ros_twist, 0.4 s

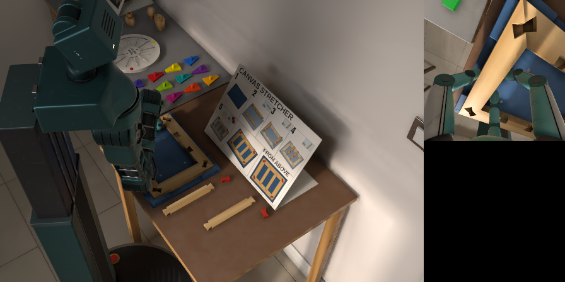R 103 400 31, 0 2 -100, 49 -87 -2, 47, tips 0 -37 153, 25 14 151, -26 15 151. Base. Camera 244 -859 1457, 5 64 -76, 100 -8 0

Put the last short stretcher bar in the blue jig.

twist: {linear: {x: 0.000, y: 0.001, z: -0.006}, angular: {x: 0.00, y: 0.00, z: 0.00}}
gripper: {position: 0.052}
thumb: {thumb_x: 0.000, thumb_y: -0.037, thumb_z: 0.008}
index: {index_x: 0.009, index_y: 0.021, index_z: 0.004}
middle: {middle_x: -0.006, middle_y: 0.021, middle_z: 0.002}
cmd_vel: {linear: {x: 0.000, y: 0.000}, angular: {z: 0.000}}
